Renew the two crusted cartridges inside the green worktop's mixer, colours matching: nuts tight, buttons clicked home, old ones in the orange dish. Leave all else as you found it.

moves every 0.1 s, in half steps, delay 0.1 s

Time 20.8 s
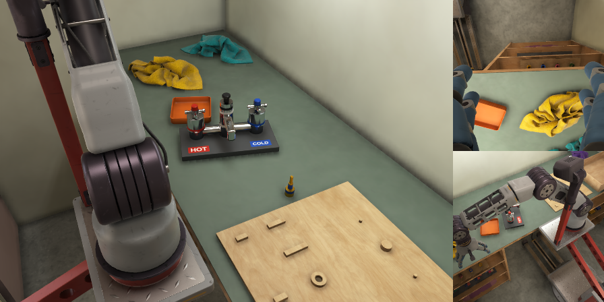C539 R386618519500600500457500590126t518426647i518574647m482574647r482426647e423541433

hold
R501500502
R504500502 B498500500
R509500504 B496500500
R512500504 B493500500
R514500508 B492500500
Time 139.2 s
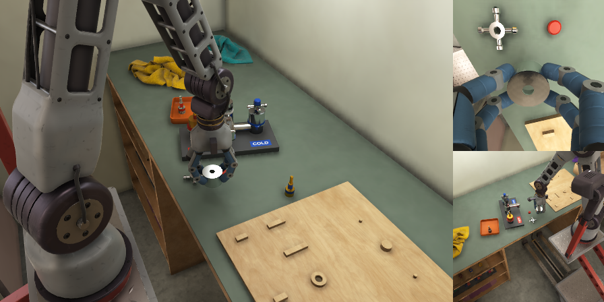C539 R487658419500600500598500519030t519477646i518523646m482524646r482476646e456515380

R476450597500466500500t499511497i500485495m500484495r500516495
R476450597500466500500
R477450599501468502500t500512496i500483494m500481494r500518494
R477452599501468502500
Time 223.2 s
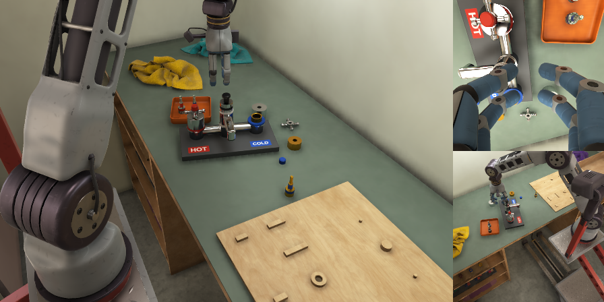C539 R493631483500600500491500600023t519481647i518520646m482519646r482481646e456528407

R563500409
R563500409
R563500409
R562500407
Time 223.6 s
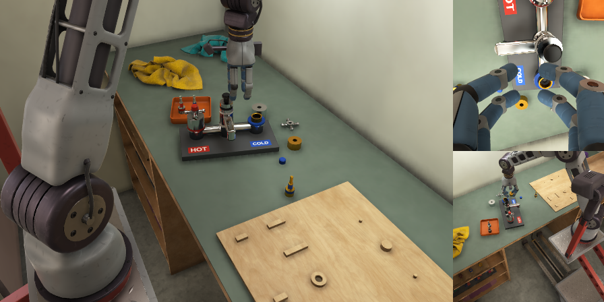C539 R506631464500600500491500600023t519481647i518520646m482519646r482481646e460523396

R563500409
R563500409
R563500409
R563498409
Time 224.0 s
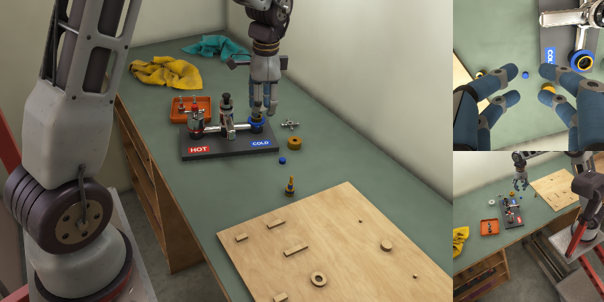C539 R520631444500600500491500600023t519481647i518520646m482519646r482481646e463520387

R563502409
R563508409
R558526415
R549554427
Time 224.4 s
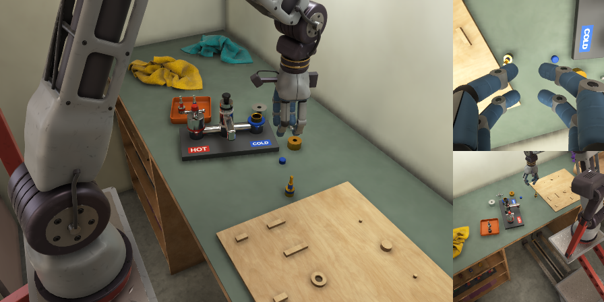C539 R533632425500600500491500600023t519481647i518520646m482519646r482481646e468519379

R537576449
R520590471
R507582489
R502560496
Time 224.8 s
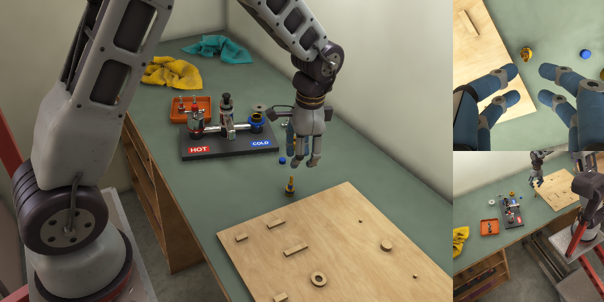C539 R540648415500600500491500600023t519481647i518520646m482519646r482481646e477523378

R500534500
hold
hold
hold
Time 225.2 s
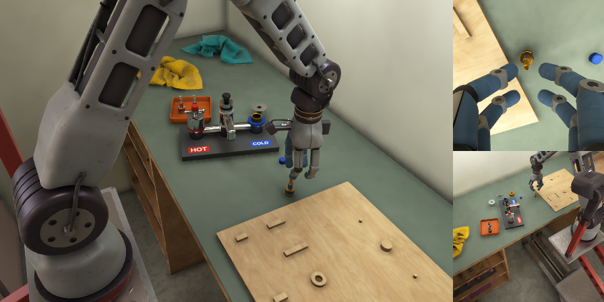C539 R540655415500600500491500600023t519481647i518520646m482519646r482481646e482527381

R500500500
R500504500
R503518498
R505536497
R505552497
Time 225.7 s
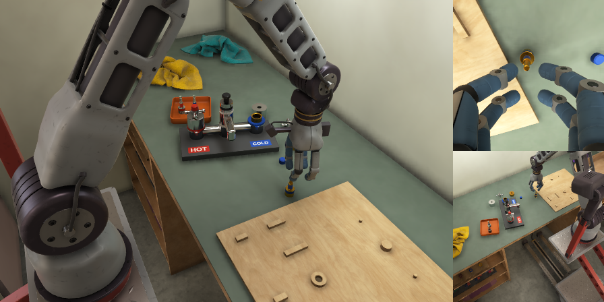C539 R540657415500600500491500600023t519481647i518520646m482519646r482481646e482527381

R502556499t500503499m500499500r500501500
R500544500t500506499i500496500m500496500r500505500
R500524500t500506500
R500508500m500496500r500505500
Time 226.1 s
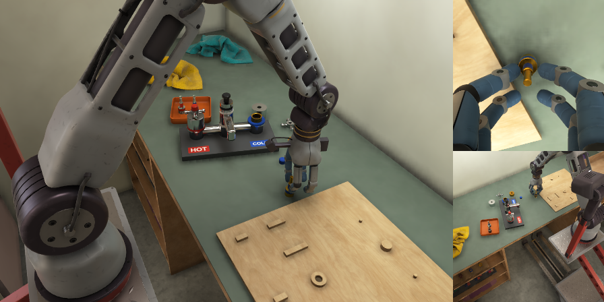C539 R541667415500600500491500600017t519485646i518518646m482517646r482483647e488532384

Rt500504500i500496500m500496500r500505500
Rt500505500i500496500m500496500r500505500
Rt500505500m500496500r500505500
Rt499500500i500501500m500496500r500505500
